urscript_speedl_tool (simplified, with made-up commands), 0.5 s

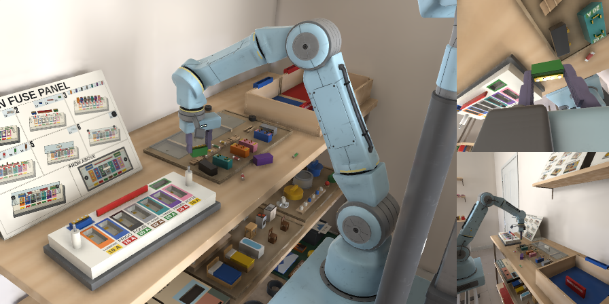R -69 574 1102, 1 100 0, 88 -1 47, 44. Base. Camera 677, 2 47 88, 100 -5 0

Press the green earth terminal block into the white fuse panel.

speedl(in_tool([-0.096, -0.204, -0.008, -0.01, 0.00, -0.59]), a=5)
rq_move(135)
set_base([0.000, 0.000, 0.000])
